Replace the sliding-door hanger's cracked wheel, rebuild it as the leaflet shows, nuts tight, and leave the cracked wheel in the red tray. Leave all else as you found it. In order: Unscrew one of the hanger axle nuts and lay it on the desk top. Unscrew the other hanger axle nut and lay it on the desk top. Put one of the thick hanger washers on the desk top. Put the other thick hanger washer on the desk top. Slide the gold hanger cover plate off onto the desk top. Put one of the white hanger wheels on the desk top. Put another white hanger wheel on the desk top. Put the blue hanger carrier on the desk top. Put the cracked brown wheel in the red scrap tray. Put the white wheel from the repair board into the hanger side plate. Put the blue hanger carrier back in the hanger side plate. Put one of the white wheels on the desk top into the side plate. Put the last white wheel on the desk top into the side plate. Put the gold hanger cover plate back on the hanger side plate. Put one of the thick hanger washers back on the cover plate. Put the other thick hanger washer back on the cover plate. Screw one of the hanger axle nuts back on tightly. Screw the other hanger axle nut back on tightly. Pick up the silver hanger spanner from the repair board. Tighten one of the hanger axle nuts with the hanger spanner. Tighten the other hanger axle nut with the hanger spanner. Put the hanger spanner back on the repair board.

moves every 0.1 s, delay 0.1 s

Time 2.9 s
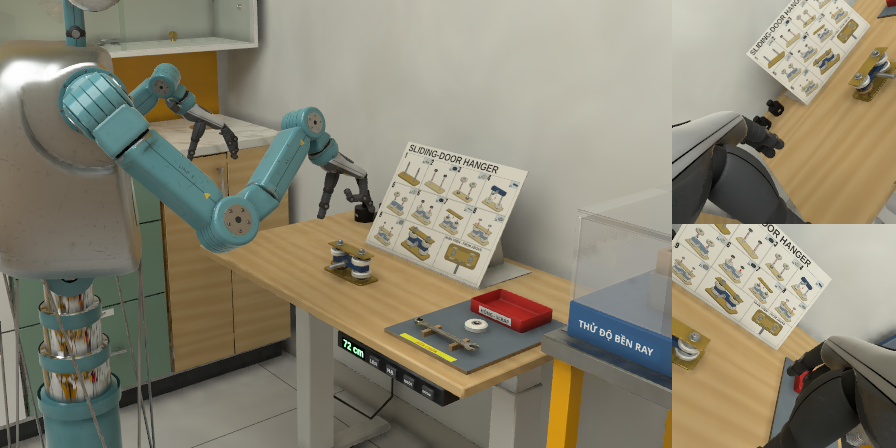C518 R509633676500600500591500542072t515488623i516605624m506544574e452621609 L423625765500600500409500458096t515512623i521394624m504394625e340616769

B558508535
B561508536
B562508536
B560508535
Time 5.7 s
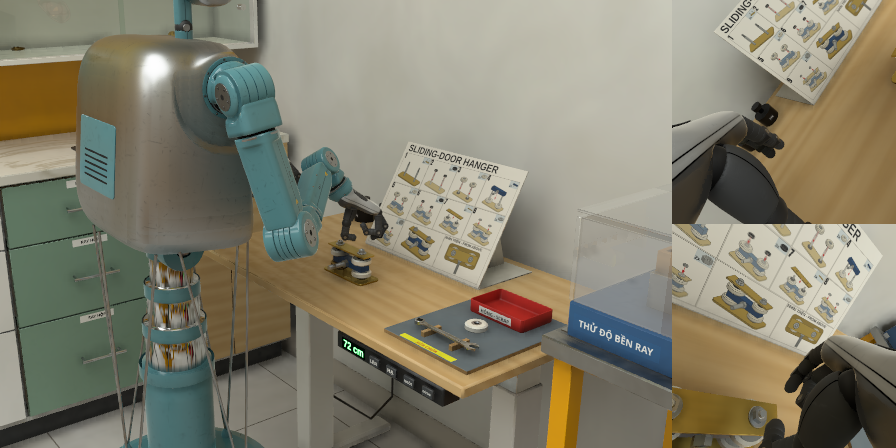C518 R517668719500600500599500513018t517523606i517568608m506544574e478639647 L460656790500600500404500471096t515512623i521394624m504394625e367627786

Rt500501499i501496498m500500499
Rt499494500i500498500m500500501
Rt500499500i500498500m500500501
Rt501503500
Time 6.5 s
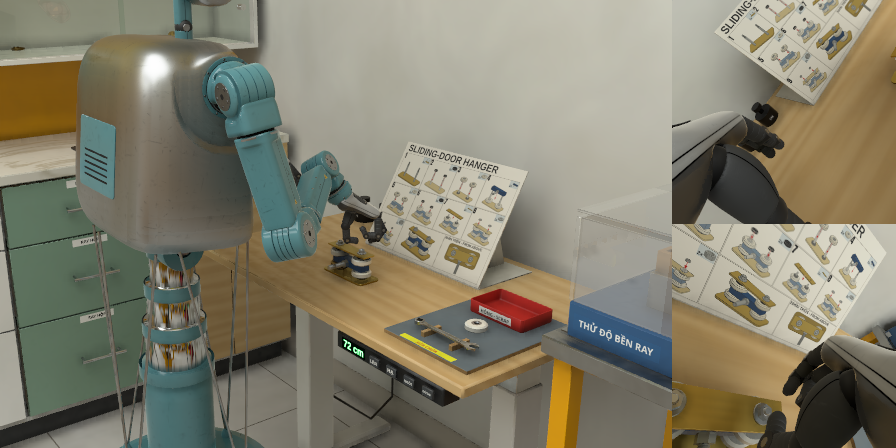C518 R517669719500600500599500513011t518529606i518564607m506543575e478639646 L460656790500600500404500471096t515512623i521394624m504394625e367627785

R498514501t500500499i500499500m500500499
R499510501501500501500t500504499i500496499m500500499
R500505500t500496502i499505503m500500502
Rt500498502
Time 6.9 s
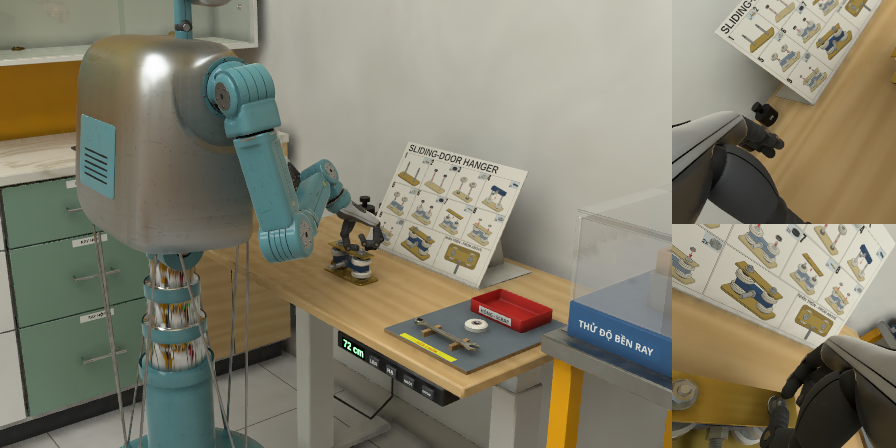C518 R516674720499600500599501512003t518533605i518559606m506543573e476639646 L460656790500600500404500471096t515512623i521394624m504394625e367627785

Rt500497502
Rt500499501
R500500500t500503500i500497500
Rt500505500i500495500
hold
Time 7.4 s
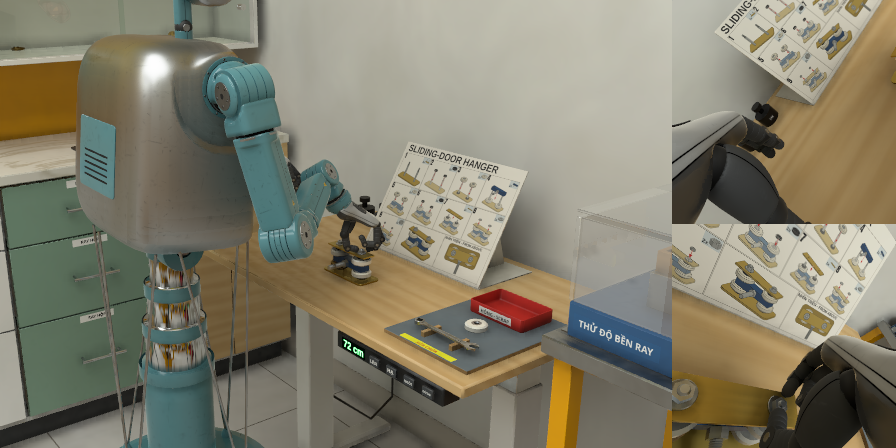C518 R516674720499600500599501512006t518532607i518562608m506543574e476639646 L460656790500600500404500471096t515512623i521394624m504394625e367627785

Rt500499500i501495500
Ri501495500
Rt500499499i500499500
Rt500503498i500499498m500500498
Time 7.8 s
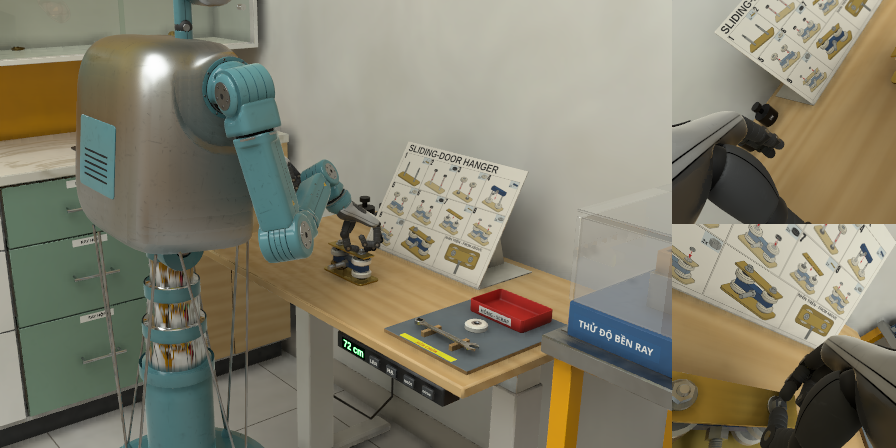C518 R516674720500600501599500512003t518532607i519557608m506543574e476639646 L460656790500600500404500471096t515512623i521394624m504394625e367627785

Rm500500497
R500500500500495500500t500504499i500498499m500500497
R501500501500476499500m500500497
R502500501500457499500t500502499m500500497e531485461
R502501501500448500500m500500497
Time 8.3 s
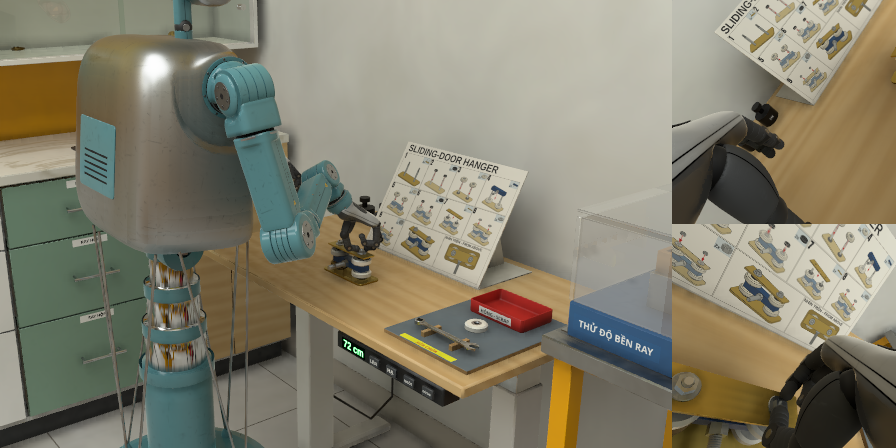C518 R516674720500600500597500526002t518534606i518558608m506544571e478638642 L460656790500600500404500471096t515512623i521394624m504394625e367627785

R501501501500446501500m500500497
R501500502500446501500
R500501502501446501500
R500500502501447501500
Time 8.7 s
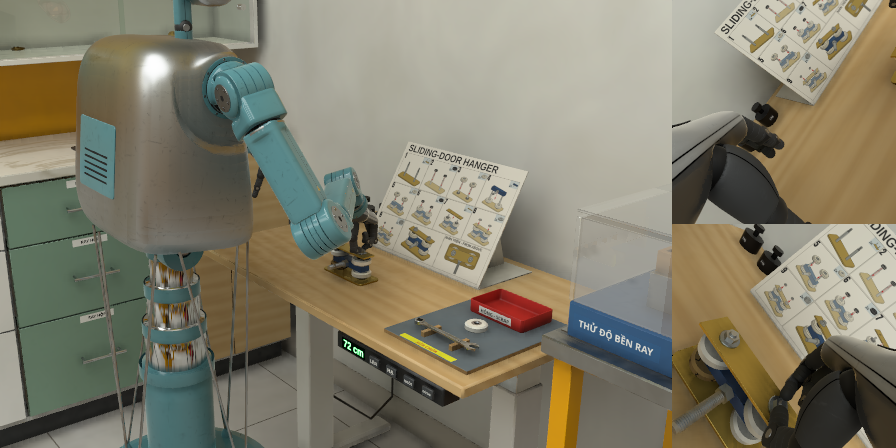C518 R516674720500600499551501586002t518534606i518558608m506544567e496627627 L460656790500600500404500471096t515512623i521394624m504394625e367627785

R500500502501449501500
R500500502501449501500e539465517
R500500502501449500500e533471527
R500500502500448500500
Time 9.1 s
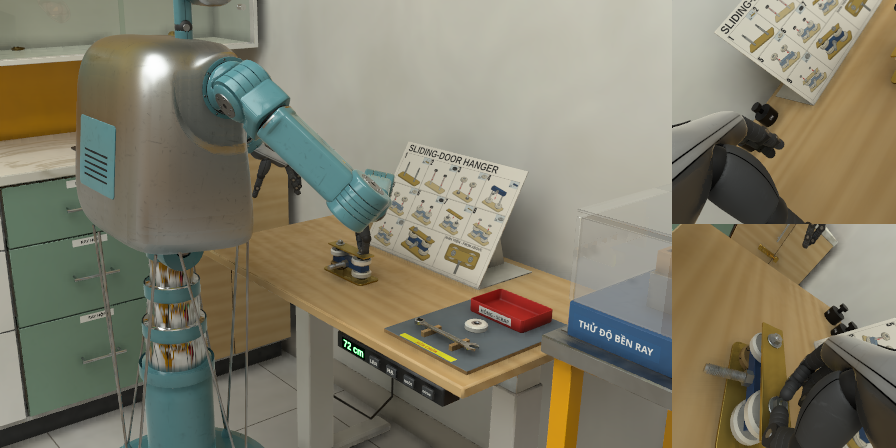C518 R516674721500600500477500597002t518534606i518558608m506544567e513612629 L460656790500600500404500471096t515512623i521394624m504394625e367627785

R499500501500447501500
R499500501500446501500
R498500501500446500500
R498500501500446500500
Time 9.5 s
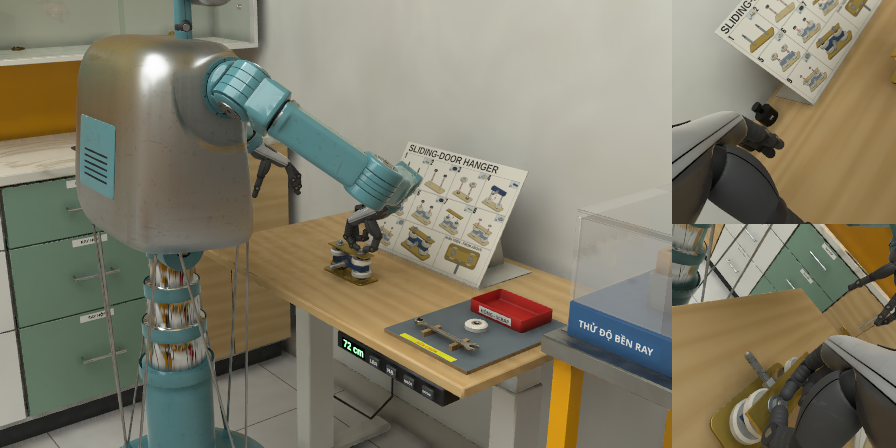C518 R516674721500600500416500554002t518534606i518558608m506544567e519609645 L460656790500600500404500471096t515512623i521394624m504394625e367627785

R498500500500446500500
R498500500499445500500
R498500500499445500500i501496498m500501499e495489546
R498500499499446500500
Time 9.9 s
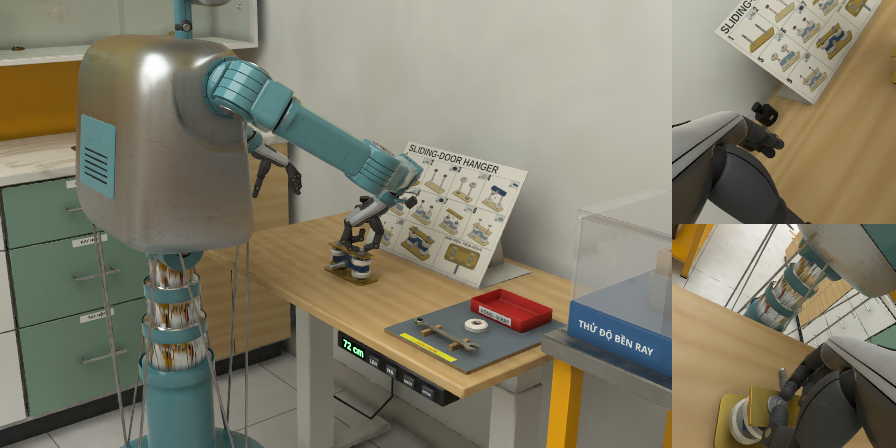C518 R515674721500600501402500478002t518534606i518558608m506544567e519606666 L460656790500600500404500471096t515512623i521394624m504394625e367627785

R499500499500449499500
R499500499500466499500
R500500500499486500500
hold
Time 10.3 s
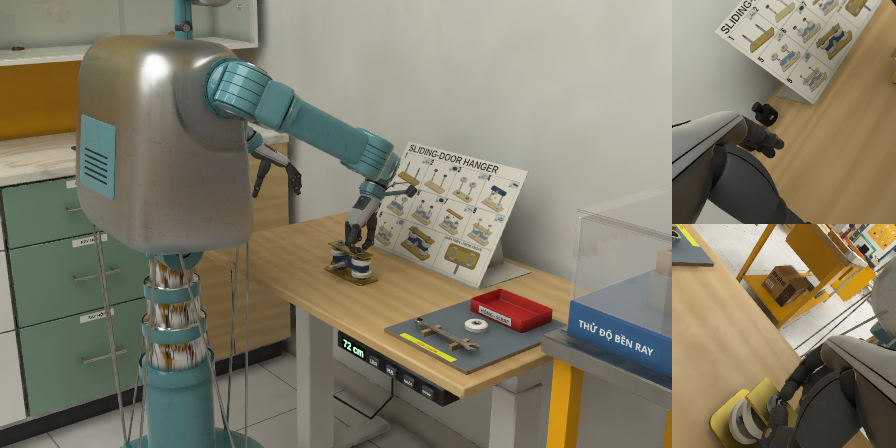C518 R515674720500600501437501422002t518534606i519557608m506545566e517603677 L460656790500600500404500471096t515512623i521394624m504394625e367627786

hold
Rt500501500i500497499
Ri500499500
Rt500499500i500501500
hold
Rt500497500i500502499
Rt500497500i500503500
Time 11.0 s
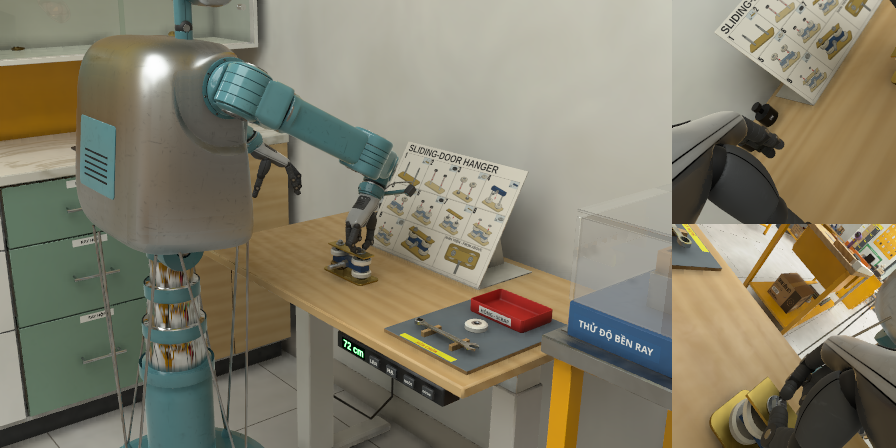C518 R515674720500600500439500421004t518533606i519559608m506545566e516603678 L460656790500600500404500471096t515512623i521394624m504394625e367627786

Ri500504500
Rm500499502
R500500500500502500500i499502500m500499505
R500500500500518500500m500500506
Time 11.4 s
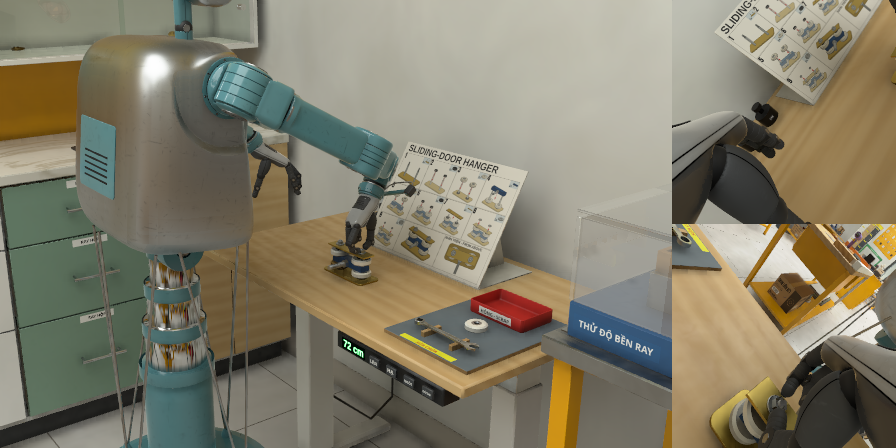C518 R515674721500600500439500421008t518530606i519562608m506544567e516603678 L460656790500600500404500471096t515512623i521394624m504394625e367627786

R500500501500537500500m500500505
R501500501500548500500m500500502e507505473
R501501501500550500500m500500502
R501500501500550500500
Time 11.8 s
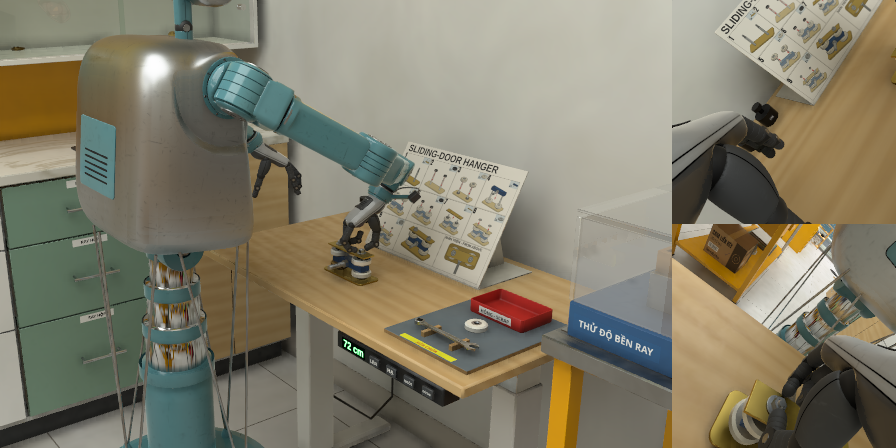C518 R515674721500600500407500464008t518530606i518563608m506544573e518605672 L460656790500600500404500471096t515512623i521394624m504394625e367627786

R501500500500550500500
R502500500501550500500e502506452
R502500500501550500500
R502500500501550500500
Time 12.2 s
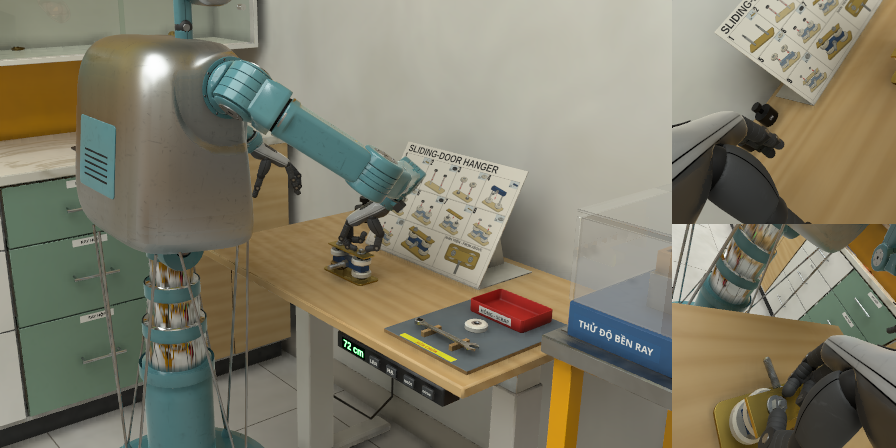C518 R516674721501600499407501536009t518530606i518563608m506544574e520608654 L460656790500600500404500471096t515512623i521394624m504394625e367627785

R502500500501550500500
R501500499501550500500
R500499499501548500500
R500499500502531500500
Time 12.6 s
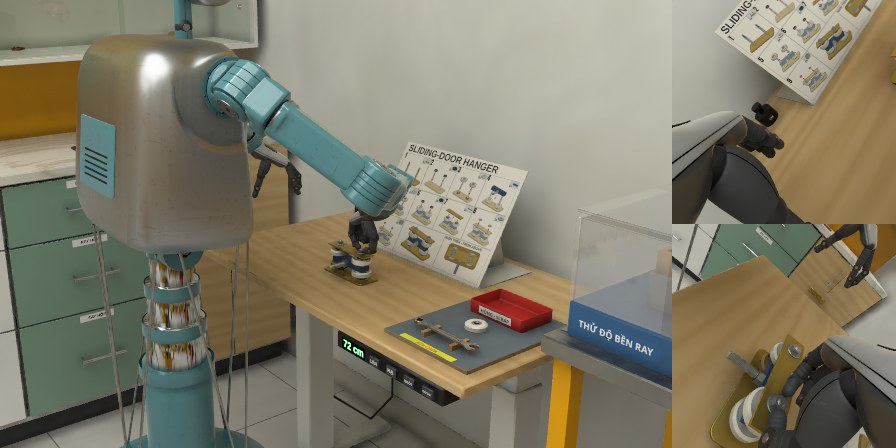C518 R517674721500600499455501589009t518530606i518563608m506544574e518609635 L460656790500600500404500471096t515512623i521394624m504394625e366627785

R499499501502512500500
hold
hold
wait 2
R500501499
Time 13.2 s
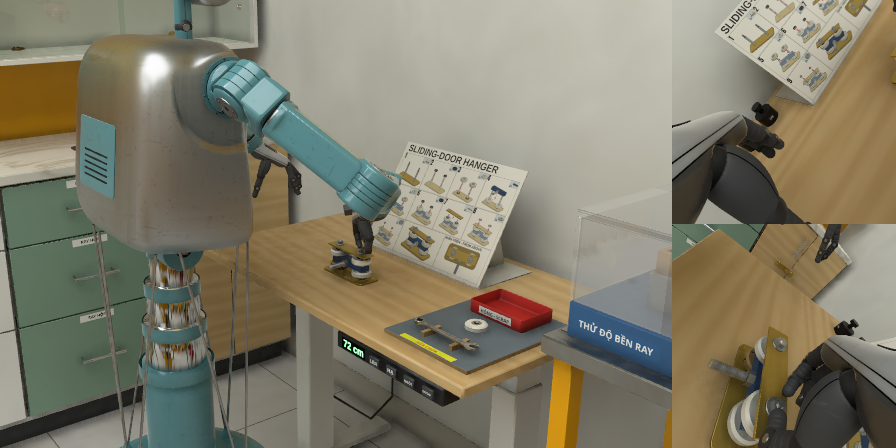C518 R516674721500600501473499596009t518530606i518563608m506544574e516609629 L460656790500600500404500471096t515512623i521394624m504394625e366627785

hold
R500501499
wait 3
Rt500505500i501495500
hold
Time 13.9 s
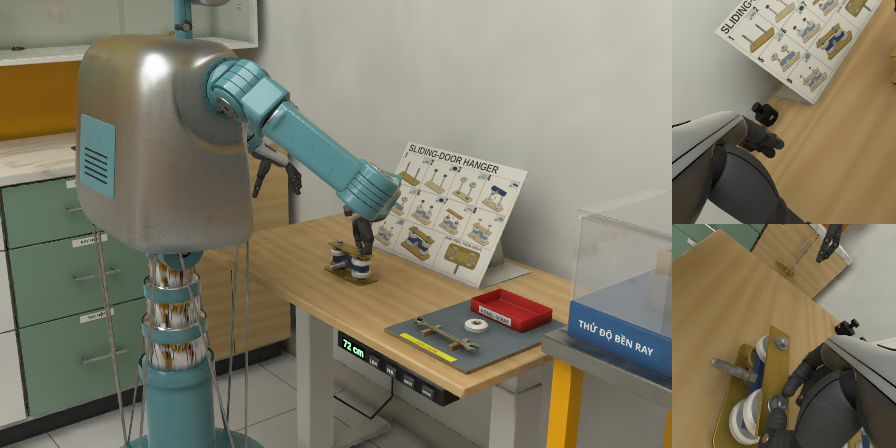C518 R516674721500600501473499596009t518530606i518563608m506544574e516609629 L460656790500600500404500471096t515512623i521394624m504394625e367627785

Ri501495500
Rt499499500i500495500
Ri500499500
Rt500500499i500498499m500500499
R499500500499491500500t500502498i500499498m500500497
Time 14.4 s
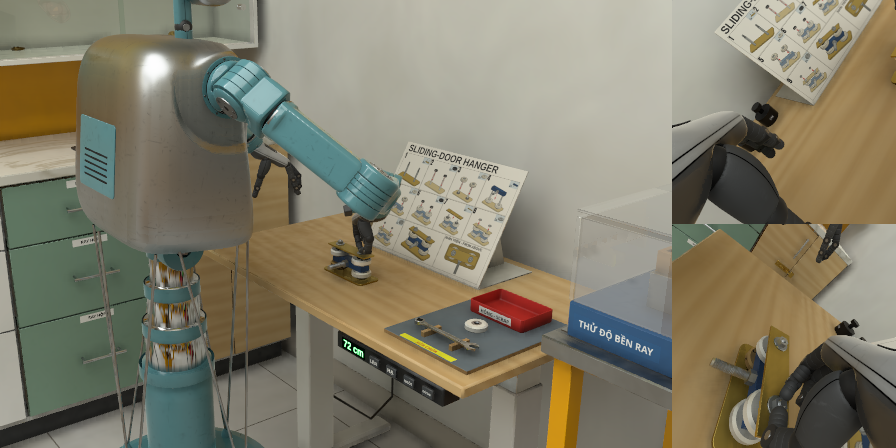C518 R516674721500600501473499596003t518532607i518558608m506544574e516609629 L460656790500600500404500471096t515512623i521394624m504394625e366627785

R499500501499473501500t500503499i500497499
R499500501499458501500m500500497
R498500502500452500500m500500497
R498500501500450500500i501497498m500500497
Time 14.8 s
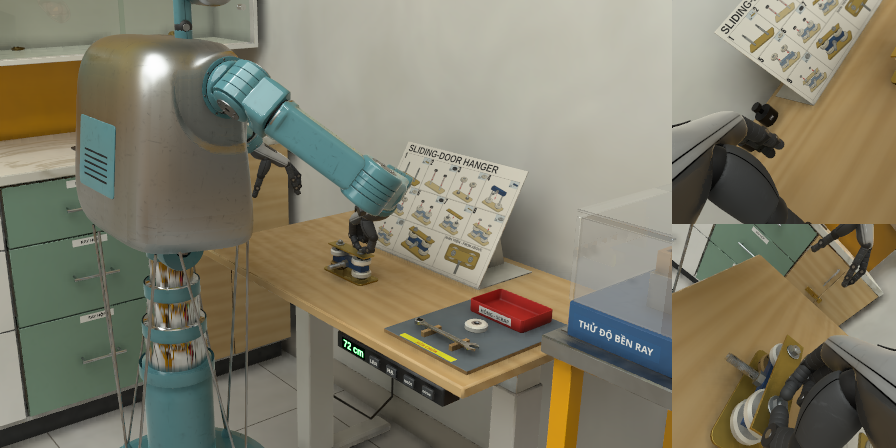C518 R516674721500600499442500581002t518533606i518558608m507544571e518609636 L460656790500600500404500471096t515512623i521394624m504394625e367627785

R498500501500449501500m500500497
R498500501500449501500
R498500500500450500500
R498501500500450499500
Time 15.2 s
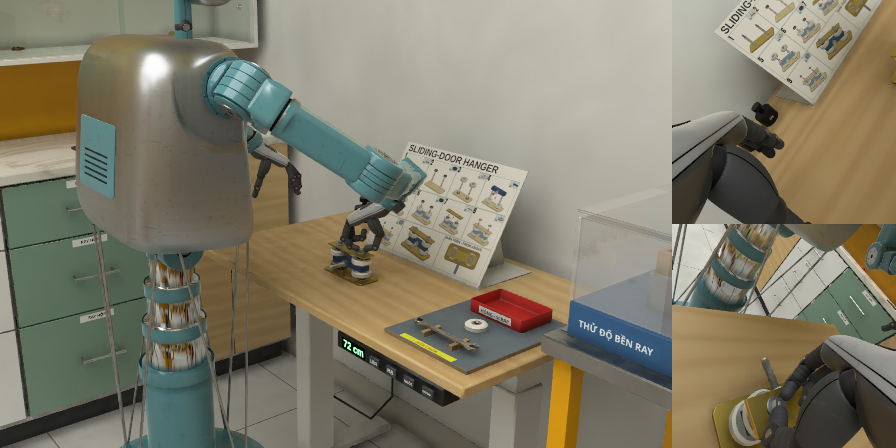C518 R515674721499600500402499521002t518533606i519557607m507544567e520608655 L460656790500600500404500471096t515512623i521394624m504394625e367627785

R498501500500449499500
R498501499499449500500
R499500499499450499500
R499500499500457499500e496492522
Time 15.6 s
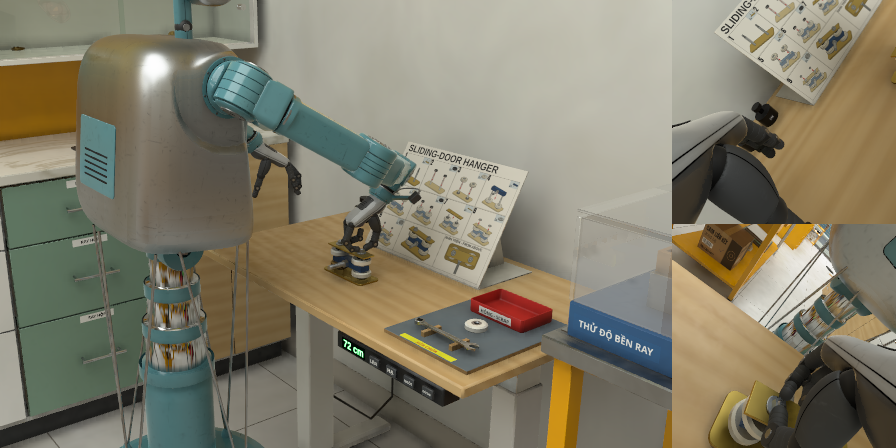C518 R515674721499600500414499450002t518533607i519557607m507544567e517605673 L460656790500600500404500471096t515512623i521394624m504394625e367627785

R499500500500476499500
hold
R500501500499499500500
hold
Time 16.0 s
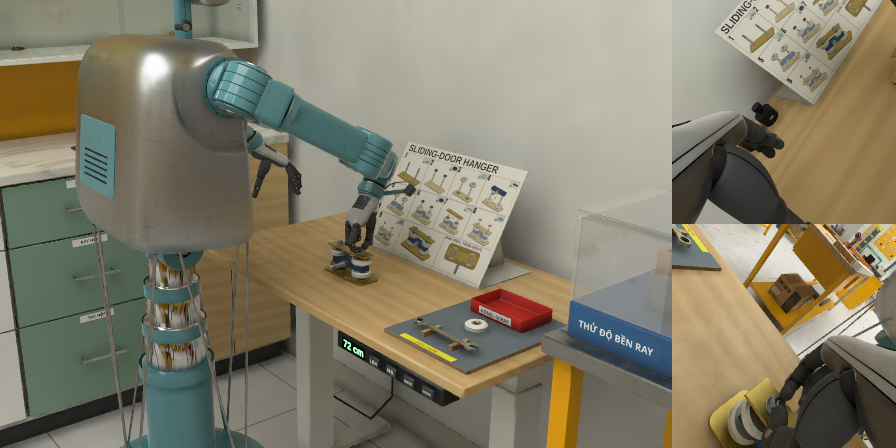C518 R515674720499600500439500420002t518533606i519557607m507544567e516603678 L460656790500600500404500471096t515512623i521394624m504394625e367627785

hold
Rt500501499i500499500
Rt500501500
Rt500499500i500501500
Rt500498500i500502500
Rt500497501i500503500
Rt500496501i500503500
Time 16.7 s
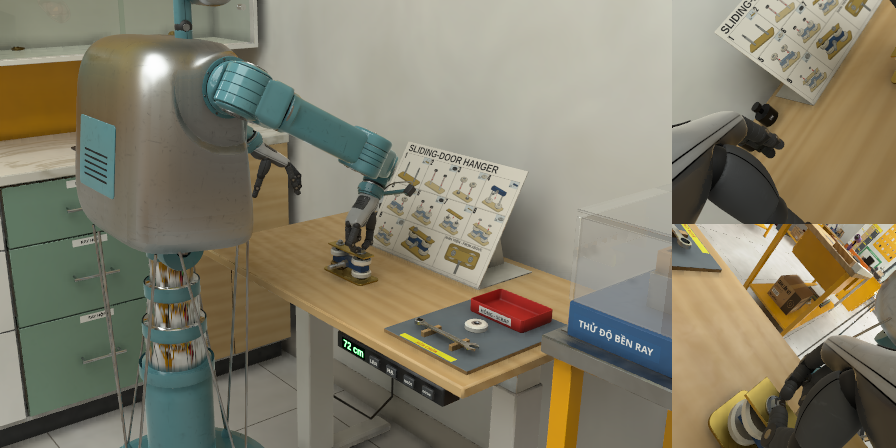C518 R515674720499600499440499420003t518533606i519558607m507544567e516603679 L460656790500600500404500471096t515512623i521394624m504394625e366627785

Rt500497500i500503500
Rt500500499i499503500m500500504
R500500500500509500500m500500505
R500500501500531499500m500500506
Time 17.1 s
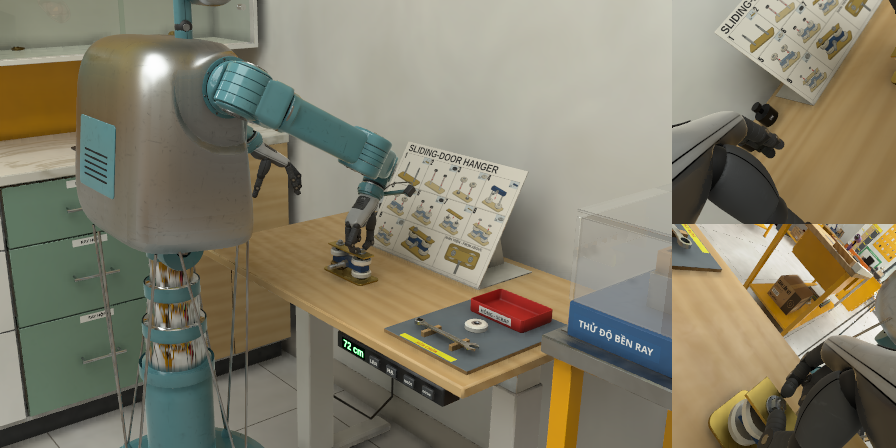C518 R515674720499600499440499420009t518529607i519562607m507544568e516603679 L460656790500600500404500471096t515512623i521394624m504394625e366627785

R501500501500550499500
R501500501500557500500
R502500501501558500500e509508454
R502500501501559500500
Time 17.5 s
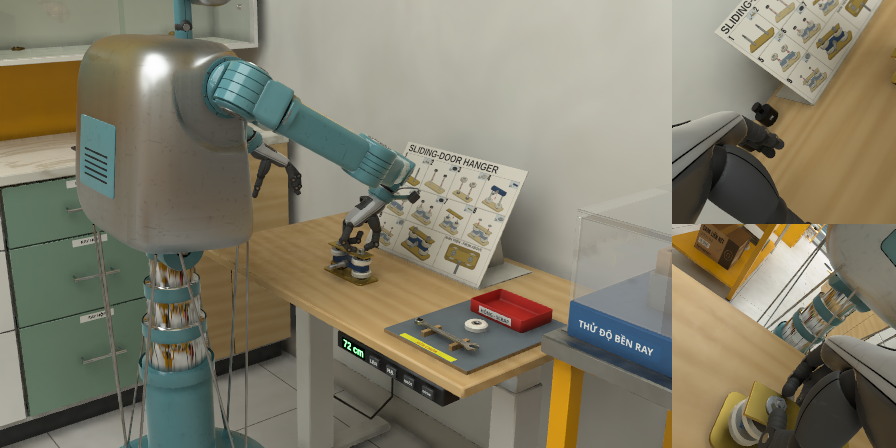C518 R515674721500600499405500470008t518530606i518563607m507544573e518606669 L460656790500600500404500471096t515512623i521394624m504394625e366627785

R502500501500559500500
R502500500500559500500m500500501
R502500500501558500500
R501499499501555500500
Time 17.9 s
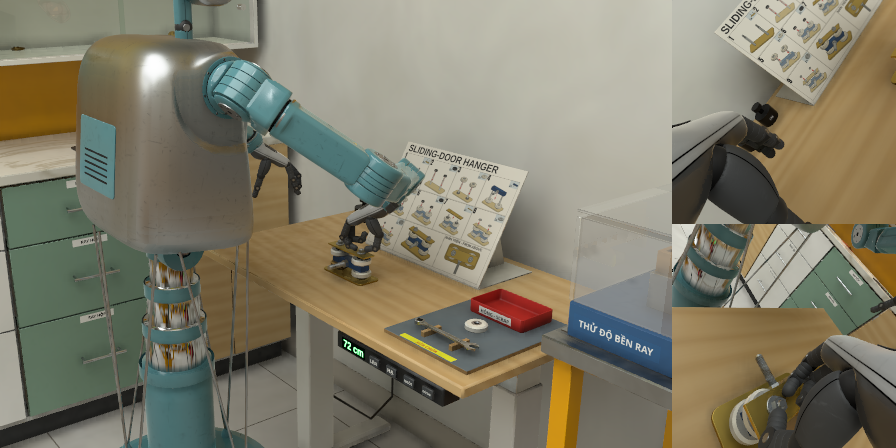C518 R516674721500600498415501553008t518530606i518563607m507544574e519609646 L460656790500600500404500471096t515512623i521394624m504394625e366627785

R501499499501551500500
R500500499501549500500
R500500500501547499500
R499499500501548499500e476521484
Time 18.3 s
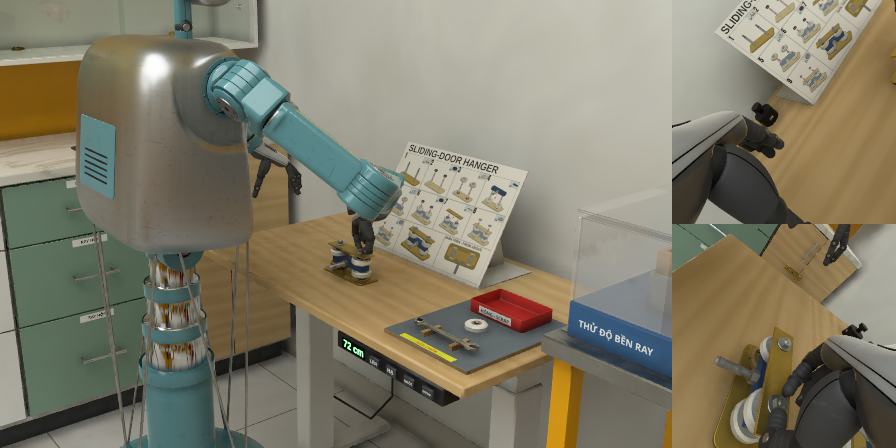C518 R516674721499600498476502597008t518530606i518563607m507544574e515610630 L460656790500600500404500471096t515512623i521394624m504394625e366627785

R500499499501551499500
R500500499500554499500
R500500499500556499500
R500500499500558499500
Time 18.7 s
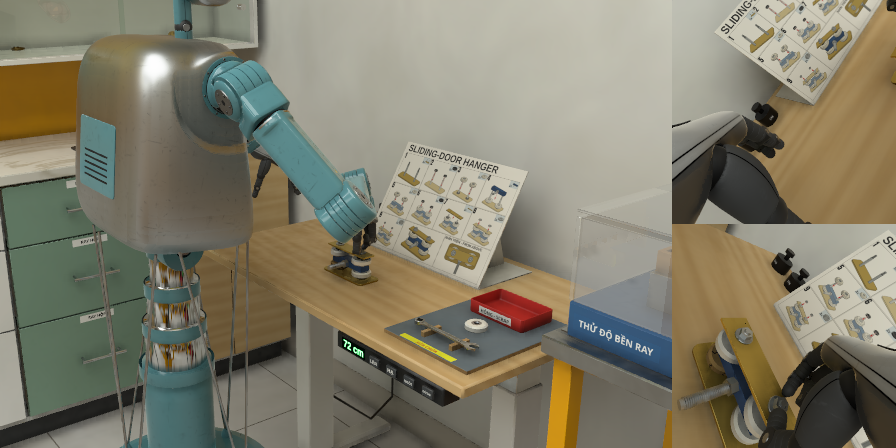C518 R516674720499600499548501588008t518530606i518563607m507544574e503621626 L460656790500600500404500471096t515512623i521394624m504394625e367627785

R500500498499559499500
R499500498498560499500
R498500499498560499500e464520557
R497500500498550499500
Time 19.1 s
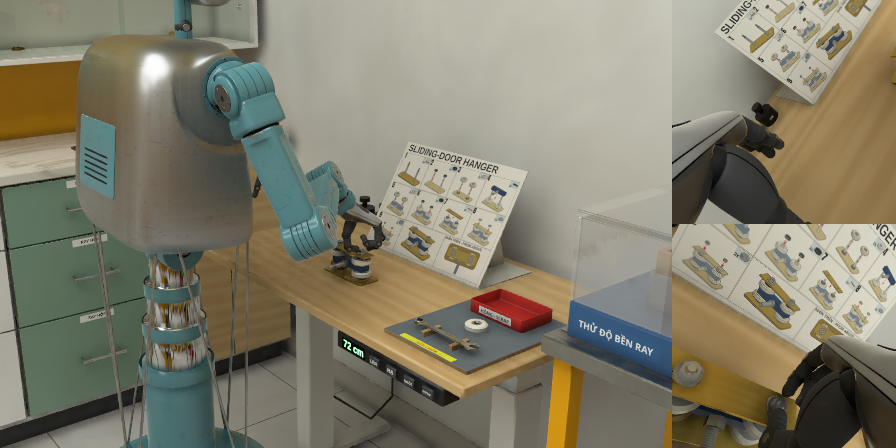C518 R517674720498600500598502521008t518530606i518563607m507544574e485636641 L460656790500600500404500471096t515512623i521394624m504394625e367627785

R497499500498527499500
R498499500499509499500
hold
hold
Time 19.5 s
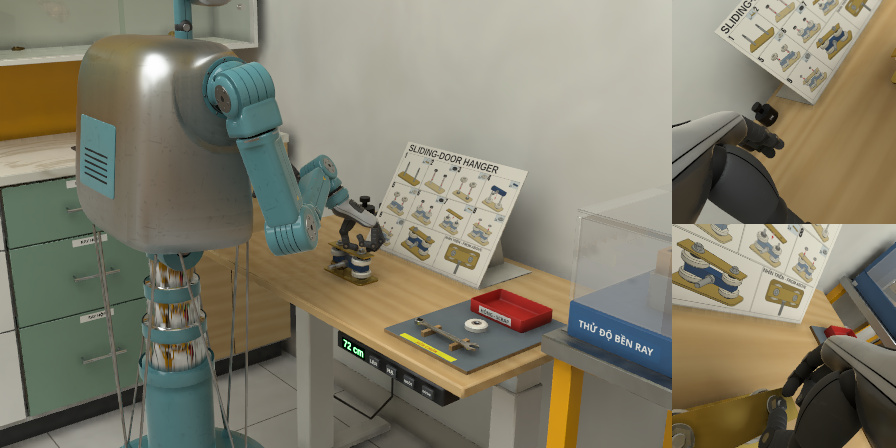C518 R516674719499600500597501475008t518530606i518563607m507544574e478639654 L460656790500600500404500471096t515512623i521394624m504394625e367627785

hold
hold
R500500501
hold
hold
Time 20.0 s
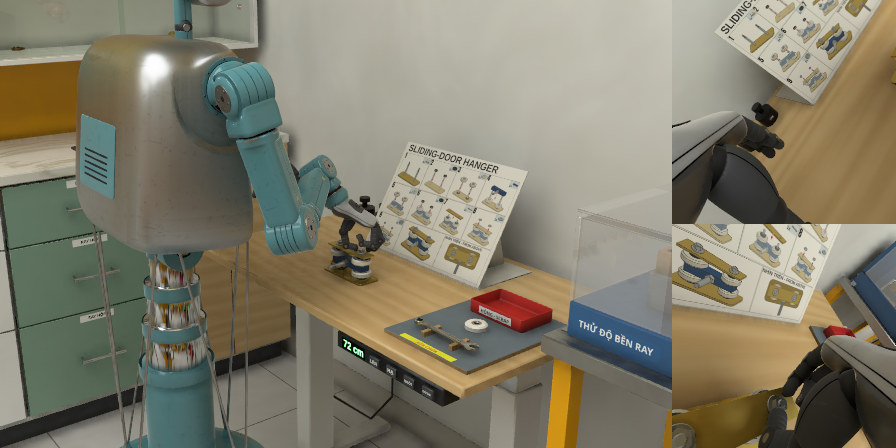C518 R516674720500600500597500475008t518530606i518563607m507544574e478639655 L460656790500600500404500471096t515512623i521394624m504394625e367627785

hold
Rt499504500i500496500
Rt499505500
Ri501495500
Ri500495500
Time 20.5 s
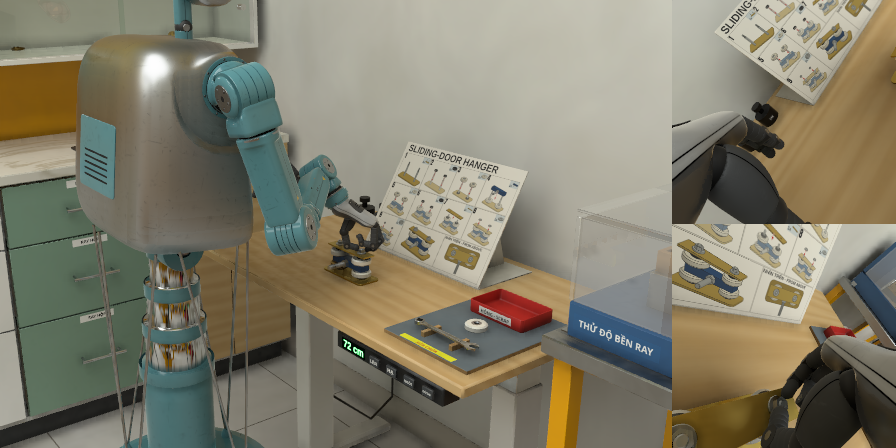C518 R516674720500600500597500475003t517534606i518560608m507544574e478639655 L460656790500600500404500471096t515512623i521394624m504394625e367627785

Rt500497500
Rt500499499i500499499
Rt501501498i501498498m500500497
Rt501502499
R500500500500491500500t501502500i501497499m500500497
R501500500500469500500i500497499m500500497
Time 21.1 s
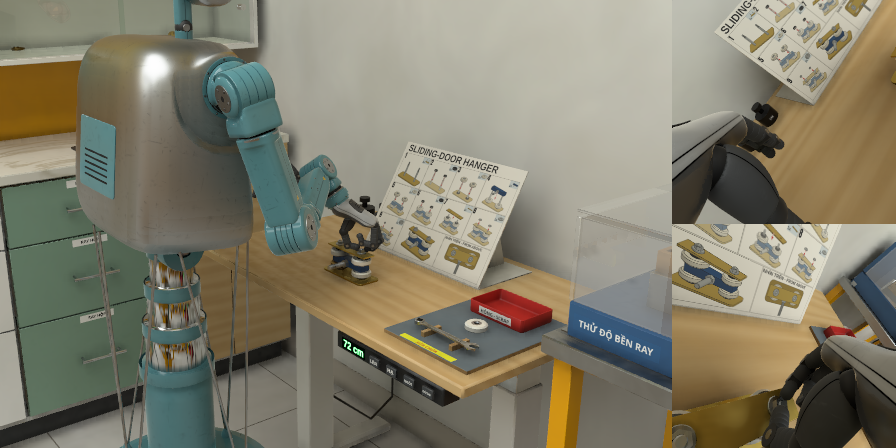C518 R516674720500600500597500475002t518534605i519558607m507544572e478639655 L460656790500600500404500471096t515512623i521394624m504394625e367627785

R502501500500450500500m500500497e529488449
R502501500500442500500t500502499m500500497
R502501501500441500500m500500497
R501501501500441501500t499502499e543465458
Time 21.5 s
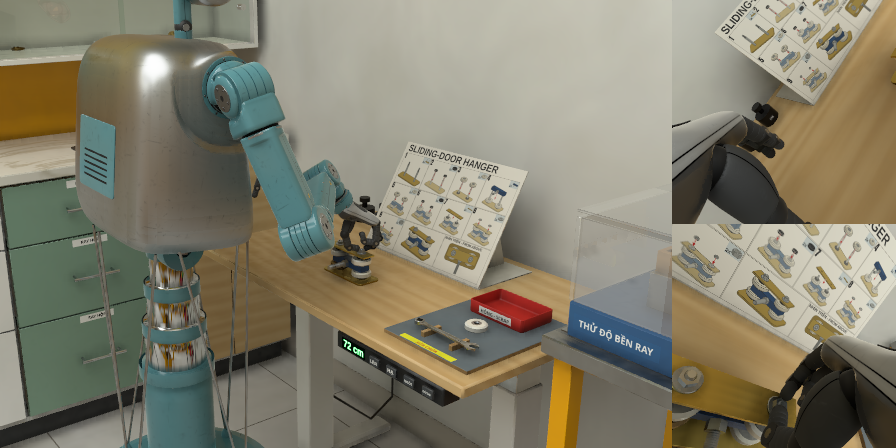C518 R516674720500600499593500536002t519534606i518558607m507544569e488634638 L460656790500600500404500471096t515512623i521394624m504394625e366627785

R501501501501441501500
R501501501501444501500
R501501501501447501500
R500500501501450501500
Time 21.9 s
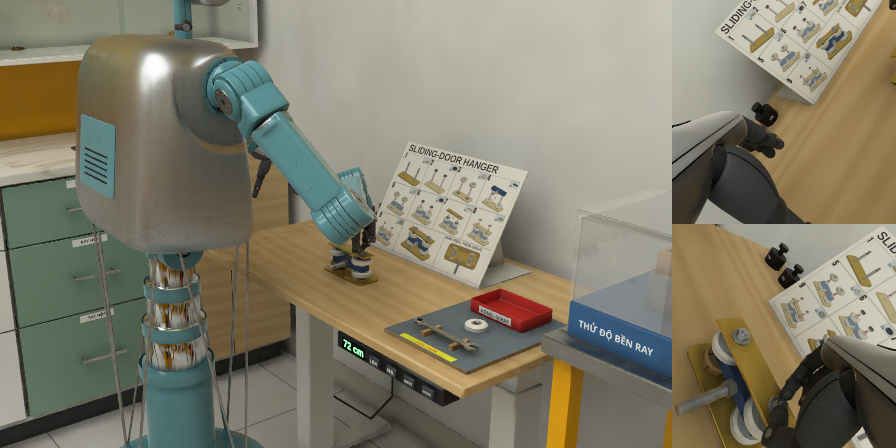C518 R516674720500600499534501594002t518534606i518558607m507544567e506619626 L460656790500600500404500471096t515512623i521394624m504394625e366627785

R500500502500453501500e533467516
R501501501500455501500e528472524
R501501501500454501500
R500500502500452500500
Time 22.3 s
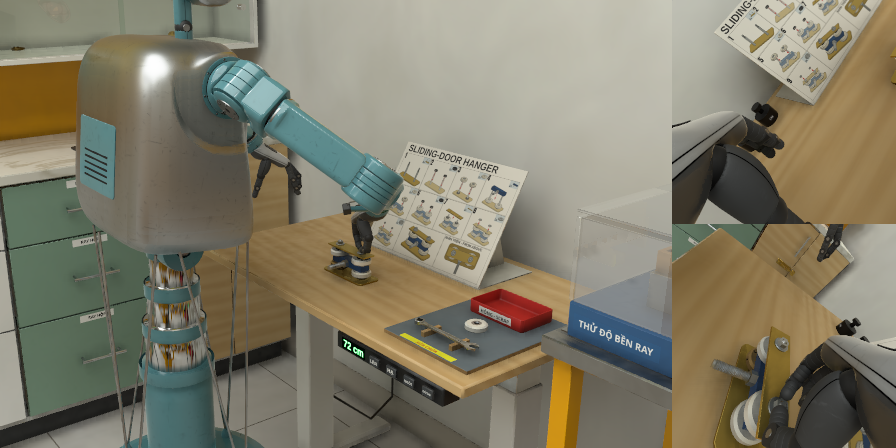C518 R516674721500600499466501594002t518534606i518558607m507544567e519606631 L460656790500600500404500471096t515512623i521394624m504394625e367627785

R499500502500448500500
R499500501500444501500
R498500501500441501500
R498500501500441500500
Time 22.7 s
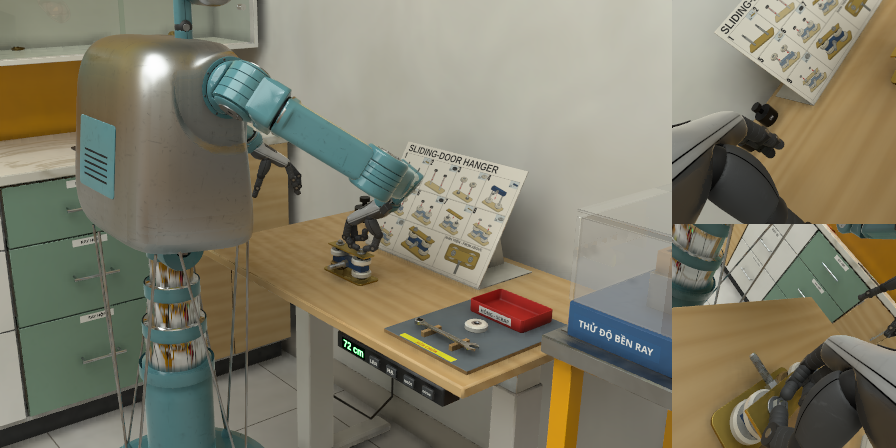C518 R516674721500600500411500545002t518534606i518558607m507544567e522605648 L460656790500600500404500471096t515512623i521394624m504394625e367627785

R498501501499441500500e495491556
R498500500499441500500
R498500500499441500500
R498500499499444500500
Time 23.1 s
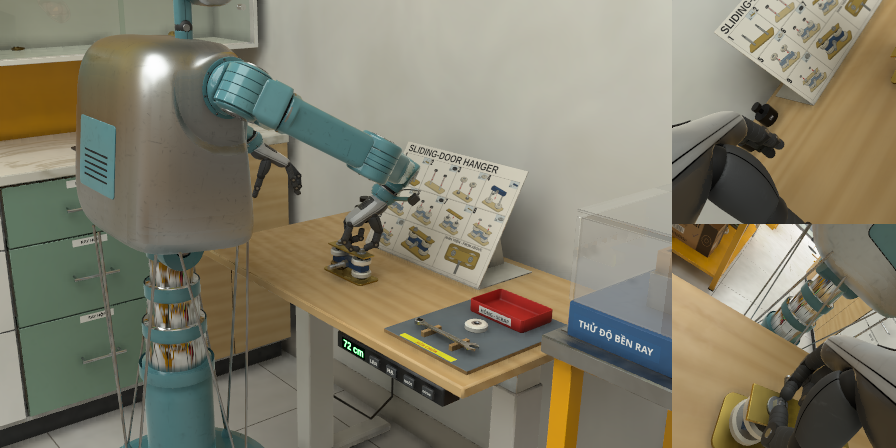C518 R515674721500600500408500462002t518534606i518558607m507544567e520603670 L460656790500600500404500471096t515512623i521394624m504394625e367627785

R499500500499464500500
hold
R499501500500498499500
hold
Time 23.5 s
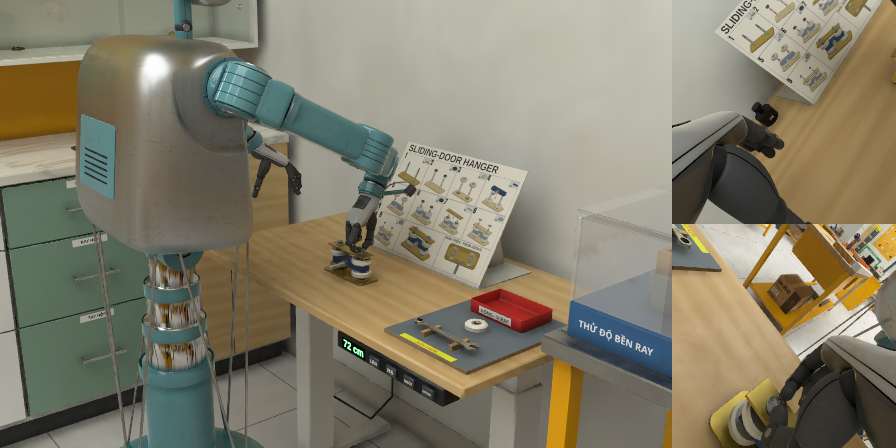C518 R515674720499600500439499420002t518534606i518558607m507544567e517601679 L460656790500600500404500471096t515512623i521394624m504394625e367627786

hold
Ri500498500
Rt500501500i500499500
Rt500499500i500501500
Rt500498500i500502500
Rt500497500i500503500
Rt500497500i500503500
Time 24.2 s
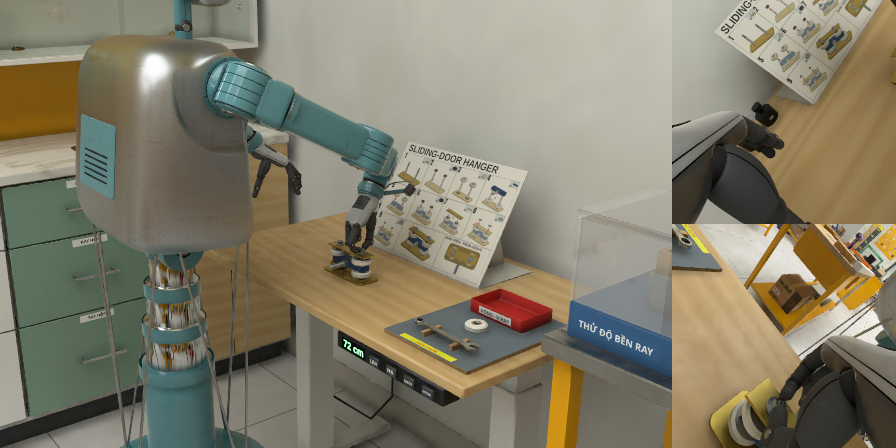C518 R515674720500600500440500420004t518533606i518558608m507544567e517601679 L460656790500600500404500471096t515512623i521394624m504394625e367627785

Rt500497500
Rt499499500i499503500m500500502
R500499501500504500500t499501500m500500505
R501500501500523500500m500500506e504500491
